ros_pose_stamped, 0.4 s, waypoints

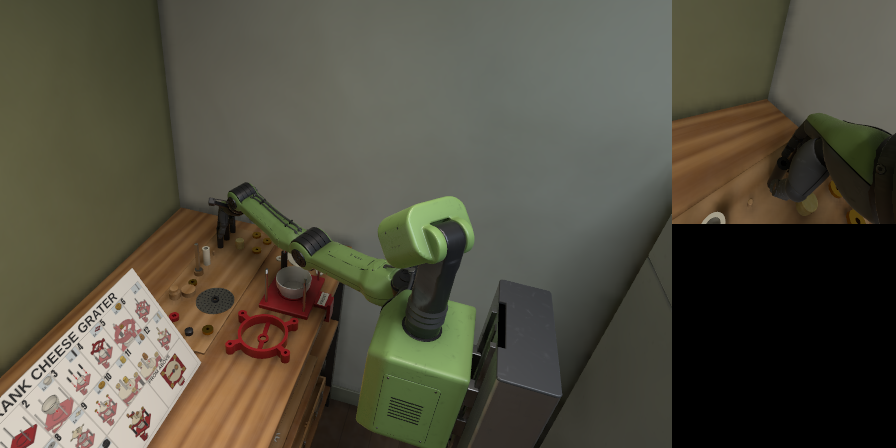R 726 -513 938, 24 14 -96, 52 -86 0, 22, tips 15 21 124, 15 72 125, 6 44 74, -10 40 66. Base. Camera 67 620 1849, 20 -81 -56, -95 -29 9
pose: {position: {x: 0.7261, y: -0.5125, z: 0.9376}, orientation: {x: -0.954, y: -0.266, z: -0.133, w: 0.036}}
gripper: {position: 0.0217}
thumb: {thumb_x: 0.0148, thumb_y: 0.0213, thumb_z: 0.1240}
index: {index_x: 0.0151, index_y: 0.0722, index_z: 0.1252}
middle: {middle_x: 0.0062, middle_y: 0.0438, middle_z: 0.0743}
ring: {ring_x: -0.0101, ring_y: 0.0401, ring_z: 0.0658}
base: {forward: 0.0000, left: 0.0000, turn_left: 0.000}

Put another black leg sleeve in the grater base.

pose: {position: {x: 0.7262, y: -0.5126, z: 0.9379}, orientation: {x: -0.954, y: -0.266, z: -0.133, w: 0.035}}
gripper: {position: 0.0143}
thumb: {thumb_x: 0.0149, thumb_y: 0.0265, thumb_z: 0.1240}
index: {index_x: 0.0152, index_y: 0.0661, index_z: 0.1253}
middle: {middle_x: 0.0064, middle_y: 0.0436, middle_z: 0.0737}
ring: {ring_x: -0.0101, ring_y: 0.0399, ring_z: 0.0657}
